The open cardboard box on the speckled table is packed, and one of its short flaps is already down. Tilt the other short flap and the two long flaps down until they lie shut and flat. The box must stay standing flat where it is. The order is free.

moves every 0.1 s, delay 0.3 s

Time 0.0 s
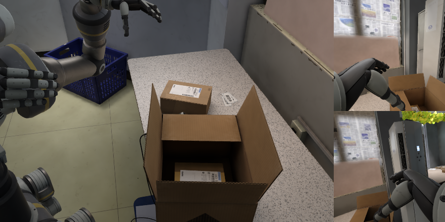C538 R440571365560549563580463453081t513490603i518589604m503590605r489590602l476588586e387615291 L479587460540566436409538483080t513510603i518411604m503411605r489410602l476412586e427643505

hold
L504503492501501500500t500497501i500503501m500504500r500504500l500503501
L511507479503503499500t500493501i500507501m500507500r500507500l500505503
L519511466505506499500t500490501i500510501m500510500r500510500l500507504
L523514458506507498500t500489500i500510500m500511500r500510500l500506503
L525515454506508498500t500489500i500510500m500511500r500511500l500507503
L525515452506508498500t500489500i500510500m500511500r500511500l500507502
L524515451506508498500t500489500i500511500m500511500r500511500l500509502
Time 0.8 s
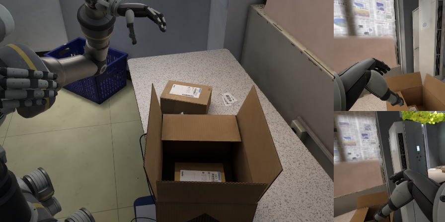C538 R440572365560549563580463453081t513490603i518589604m503590605r489590602l476588586e387615291 L486592448536569438409540492066t513500605i518422606m503421605r490420602l477419589e430642505

L524515451507507498500t500489500i500511500m500511500r500511500l500510501
L523514451507507498500t500489500i500511500m500511500r500511500l500510500e525472495
L523513450507507498500t500491500i500505500m500505500r500505500l500511500e528469492
L522513450507507498500t500497500i500505500m500505500r500505500l500503500e530468489
L522513450507507498500i500501500m500501500l500504500
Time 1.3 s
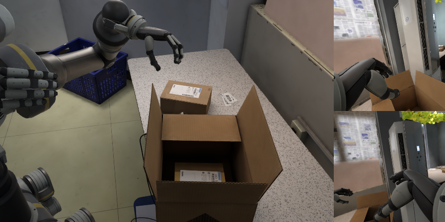C538 R440571365560549563580462453081t513490603i518589604m503590605r489590602l476588586e387615291 L499600422530576442410543511032t513484605i518438606m503438605r490438602l477433592e441631503

L521513450507507498500t500493498i500506499m500503499
L520512449507506498500t500499500i500501500m500501500l500501500
L519513449507506498500t500494499i500504499m500502500l500501500
L519513449507506498500t500502500i500499500m500500501l500501500
L519515450507506498500t500501500
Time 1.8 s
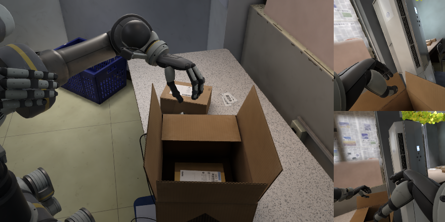C538 R440572365560549563580463453081t513490603i518589604m503590605r489590602l476588586e387615291 L509606398525582448414543526020t513477604i518444605m503443605r490443602l477440592e455617497

L519517450508506497500
L519519451508506497500e525481458
L519522452508506497500m500500499e523486455
L519527455509506497500e520490455
L519531459509506497500
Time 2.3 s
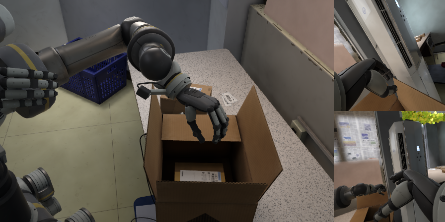C538 R440571365561549563580462453081t513490603i518589604m503590605r489590602l476588586e387615291 L520616368523588459420542544021t513477604i518444605m503443606r490443602l477441592e474599473

L520537466509507497500
L520542474509507497500
L517539484507505497500e506500475
L512532492505504497500
L507519498503502498500
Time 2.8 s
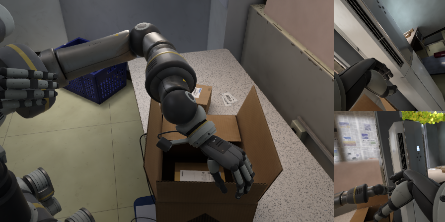C538 R440571365560549563580463453081t513490603i518589604m503590605r489590602l476588586e387615291 L531634348523593472428536560021t513477604i518444605m503443605r490443602l477441592e483596451

L503509500
L501501500500500500500
hold
hold
L500497506501500500500
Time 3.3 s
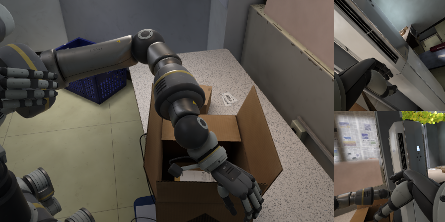C538 R440571365560549563580463453081t513490603i518589604m503590605r489590602l476588586e387615291 L535644346525594476432535564021t513477604i518444605m503443605r490443602l477441592e484597446

L500492514502501499500
L501488523503502498500
L501487530504502498500
L501489536504501497500
L501494541504501497500
L501503545504501497500
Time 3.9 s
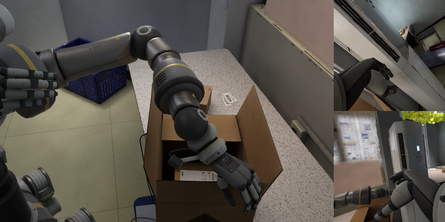C538 R440571365560549563580462453081t513490603i518589604m503590605r489590602l476588586e387615291 L535640354526594478433534566021t513477604i518444605m503443605r490443602l477441592e482595454

L502512546503501497500
L502524543503501498500
L501533537503501500500
L501537527503500502500
L501536516502500504500
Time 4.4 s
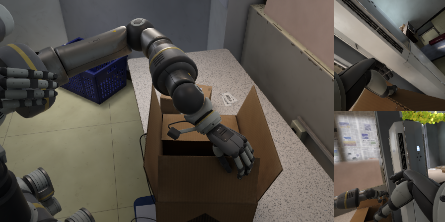C538 R440571365560549563580462453081t513490603i518589604m503590605r489590602l476588586e387615291 L536641376531594484437533570021t513477604i518444605m503443605r490443602l477441592e475601473

L502529508502500505500
L501520504502500504500
L501511501501500503500
L500504500
hold
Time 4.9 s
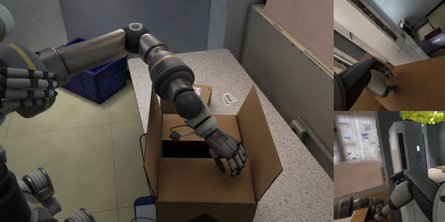C538 R440571365560549563580463453081t513490603i518589604m503590605r489590602l476588586e387615291 L536657387527595487436528571021t513477604i518444605m503443605r490443602l477441592e473605477

hold
R501502501 L501497500e499504502
R506510504497501502500t500503501i500497501m500496500r500496500l500497501 L505485500500499499500
R511520509493501505500t500507501i500493501m500493500r500493500l500495503 L510472500500499498500
R516529513490502506500t500510501i500490501m500490500r500490500l500493504 L515457499499499497500
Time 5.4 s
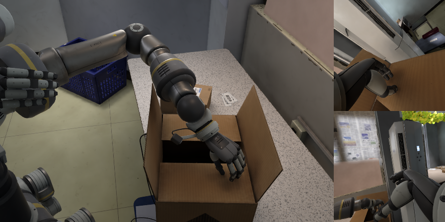C538 R440571365560549563580462453081t513490603i518589604m503590605r489590602l476588586e387615291 L536660387524596488435525572021t513477604i518444605m503443605r490443602l477441592e473606476

R519535515488502507500t500511500i500490500m500489500r500490500l500494503 L519451500500498496500
R521539516487502508500t500511500i500490500m500489500r500489500l501494503e509493507 L523450500500498496500
R522542516487502509500t500511500i500490500m500489500r500489500l501493502e507485505 L527452500500498497500
R522544516487503509500t500511500i500489500m500489500r500489500l500491502e506478505 L532458501500498498500
R523547515486503508500t500511500i500489500m500489500r500489500l500490501e512484511 L536466501501497498500
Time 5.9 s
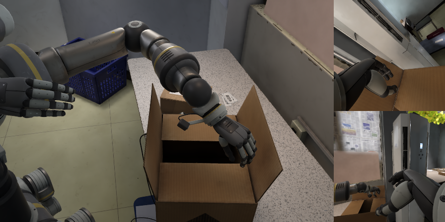C538 R447586371557564553582463456063t513502605i518577605m503577605r490578602l476580590e391613294 L544641387529595489434529570021t513477604i518444605m503443605r490443602l477441592e474601474

R523548515486502508500t500511500i500489500m500489500r500489500l499492499 L538478501
R523549515487502508500t500509500i500495500m500495500r500495500 L540492501501497499500
R523549513487502507500t500503500i500495500m500495500r500495500l500495499 L540507502501497500500
R522549513487502506500i500499500m500499500l500497500 L536520502502497501500
R521549512488501505500t501507498i500494499m500497499l500496500 L530534502502497502500
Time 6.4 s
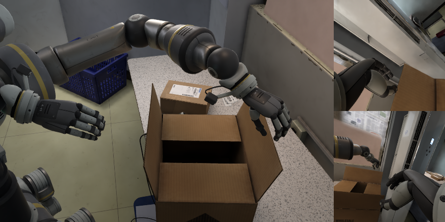C538 R459611378547582532586466461030t513518605i518560606m503560605r490560602l477565592e398608301 L562624388533594490433530568021t513477604i518444605m503443605r490443602l477441592e478593462

R520547510489501504500t500501500i500499500m500499500l500499500 L524543501501497503500
R515537507491501503500t500504499i500497499l500498500e512502516 L514540502501498502500
R510525506494501502500t499498500i500501500e508492512 L506530501501499501500
R504511503497500501500t500499500i500501500e503491506 L501515501
hold
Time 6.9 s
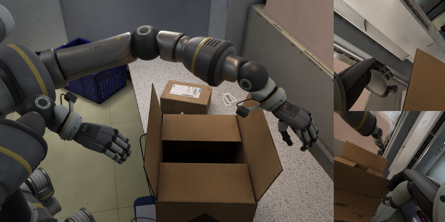C538 R470637384539591511588467466021t513523604i518556605m503557605r490557602l477560592e407612311 L578639389529595495428526565021t513477604i518444605m503443605r490443602l477441592e484599449

hold
hold
R506498500500500499500 L492496499500503500500
R512495500 L484490499500505499500
R517493500 L477486500500507499500
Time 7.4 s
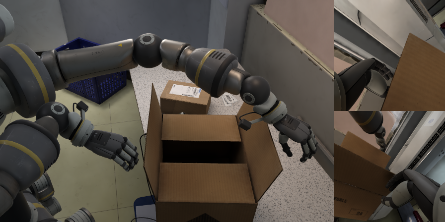C538 R472642384538592507588466468022t513522604i518556605m503557605r490557602l477559592e408609313 L579645389529596495428525564021t513477604i518444605m503443605r490443602l477441592e484601448

R521492500500500499500 L471486499500509499500
R525493499 L467489499500510499500
R528495499501500499500 L464492499500510499500
R531501499503500500500 L460498499500511499500t500501500
R534508498504501501500 L457505499501513498500t500501500
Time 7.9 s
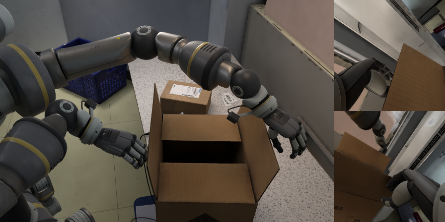C538 R480639384539592507588465468022t513522604i518556605m503557605r490557602l477559592e410608316 L568639388530595492436526573021t513477604i518444605m503443605r490443602l477441592e480598460

R535516498505501502500 L456514499501514498500t500501501
R534522499507501503500 L458521499501514498500t500501501
R531528499508501504500 L463528500502513497500
R526531498509502504500 L469533500502512496500
R518530498508502503500 L477534500502509496500t501501500
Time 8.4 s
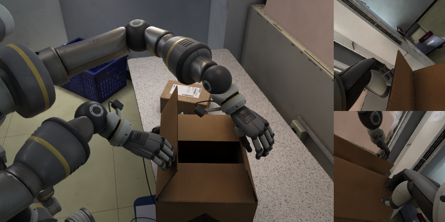C538 R497643384537592513588469464022t513522604i518556605m503557605r490557602l477559592e413613322 L546641387531594486455527585021t512478604i518444605m503443605r490443602l477441592e474603475

R511527499507502502500 L486529500502507496500
R506520499505501501500 L493522500501505497500t502501500
R503514499503501501500 L497515500t502502500
R501507499 L500507500500501500500
R500502500501500500500 L500502500
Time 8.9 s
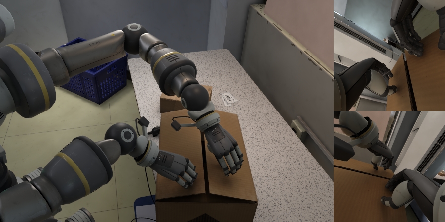C538 R507658383532591525589480458022t513522604i518556605m503557605r490557602l477559592e415622327 L533657387535592484473526593021t512478605i518444605m503443605r490443602l477441592e471608480

hold
L500501500500500500500
Rt499499501
R499499500499500500500t499496501i500503500m500502500r500503500l500502500 L500500500t502504500i500497500m500498500r500498500l500498500
R495492501496501499500t499492501i500506500m500506500r500506500l500506500 L498494501501500501500t502508500i500494500m500494500r500494500l500494500
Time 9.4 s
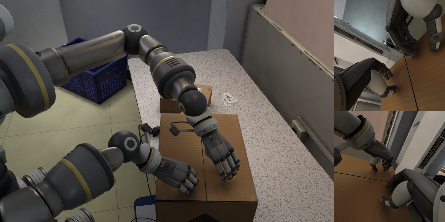C538 R508660383532591527589482457021t513523604i518556605m503557605r490557602l477559592e415623327 L533659387536592483475527593022t512478604i518444605m503443605r490443602l477441592e471608480

R490482501493501498500t499487500i500509500m500509500r500509500l500509500 L494485503502500502500t503513500i500491500m500491500r500491500l500491500
R483471501490502497500t500488500i500511500m500510500r500510500l500510500 L488473505503500502500t500513500i500489500m500490500r500490500l501492500
R478465500489502497500t501490500i500511500m500511500r500511500l500511500e499478494 L483467506503501502500t499510500i500489500m500489500r500489500l500490499
R477465499490502498500t501490500i500511500m500511500r500511500l501507500 L480464506503501502500t498509500i500489500m500489500r500489500l500490499
R479468498492501499500t500490500i500511500m500511500r500511500l500509497 L479465506502501502500t499509500i500489500m500489500r500489500l499489497
R483473497495500499500t500489500i500510500m500511500r500511500l500509496e496474492 L481470506501501501500t499510500i500490500m500489500r500489500l500491497
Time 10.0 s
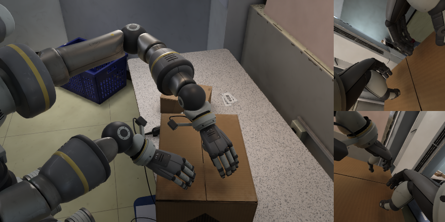C538 R503651383535592516587474458045t512510605i518567605m503567605r490568602l477570592e414616325 L529652389533593487475523594045t514491604i518433605m503433605r489433602l477431592e468608483

R487480497t500489499i500511500m500511500r500511500l500507497e495474493 L485476505500501500500t500511499i500489499m500489500r500491500l500492496
R493490498t500491498m500510499l499509496e496483496 L492487503t500510499m500490500r500491500l500493496
Ri500505499m500506500r500506499l499508496 L497496501r500494500
Ri500503499m500503500 Li500497499r500496500
hold
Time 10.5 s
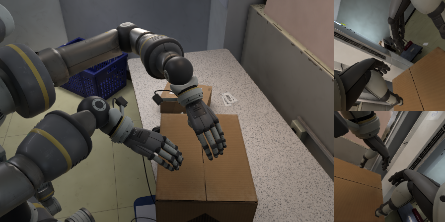C538 R493637382537593506586468460079t513494604i518585605m503585606r489585603l477581589e412604321 L520636392532594488476520595078t513506604i518415605m503415605r489416603l477416588e465609488

Rr500501500 Li500498500
hold
hold
hold
R500500500
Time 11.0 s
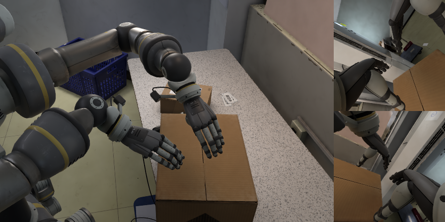C538 R493637382537593506586468460081t512490603i518589604m503589605r489590602l476588586e412604321 L519636392532594488476520595080t513511603i518410604m503411605r489410603l477415587e465609488

hold
hold
hold
hold
hold
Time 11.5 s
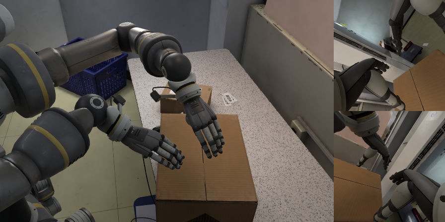C538 R493637382537593506586468460081t512490603i518589604m503589605r489590602l476588586e412604321 L519636392532594488476520595080t513511603i518411604m503411605r489410603l477415587e465609488

hold
hold
hold
hold
hold
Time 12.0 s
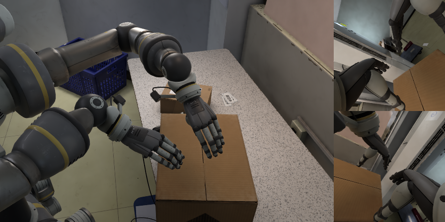C538 R493637382537593506586468460081t512490603i518589604m503589605r489590602l476588586e412604321 L519636392532594488476520595080t513511603i518411604m503411605r489410603l477415587e465609488

done
